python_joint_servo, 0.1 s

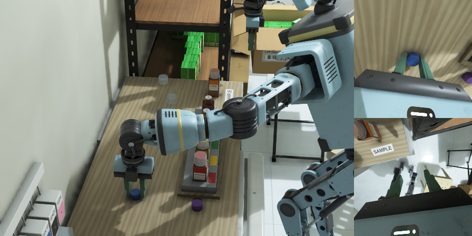R joints 139 15 -91 106 -69 89 -119, 398 -4 180, -1 0 -100, 50 -86 0, 56. L joints 95 89 -73 51 93 -85 -99, 317 803 29, -1 1 -100, -87 -49 1, 31. Torso joints 386. Base. Camera -514 1706 1102, 50 -67 -55, -80 -59 -1
right.servo_j([2.432, 0.267, -1.585, 1.858, -1.205, 1.553, -2.084])
right.gripper.move(0.056)
left.servo_j([1.652, 1.559, -1.266, 0.882, 1.621, -1.486, -1.734])
left.gripper.move(0.031)
torso.move(0.386)
base.move(0.000, 0.000, 0.000)

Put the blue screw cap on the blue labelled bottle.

left.servo_j([1.661, 1.564, -1.254, 0.891, 1.609, -1.503, -1.694])
left.gripper.move(0.025)
